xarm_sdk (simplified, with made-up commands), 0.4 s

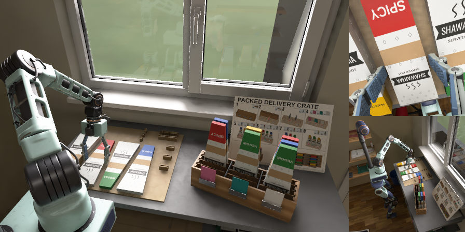R 448 160 36, -26 0 -97, 0 -100 0, 91. Base. Camera -342 -384 846, 82 18 -55, 21 -98 -1
arm.set_servo_cartesian([448.3, 160.0, 35.6, -180.0, 15.2, -0.1])
arm.set_gripper_position(559)
base.move(0.0, 0.0, 0.0)

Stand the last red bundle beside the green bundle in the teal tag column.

arm.set_servo_cartesian([447.9, 159.8, 32.0, -180.0, 15.1, -0.1])
arm.set_gripper_position(442)
base.move(0.0, 0.1, 0.0)
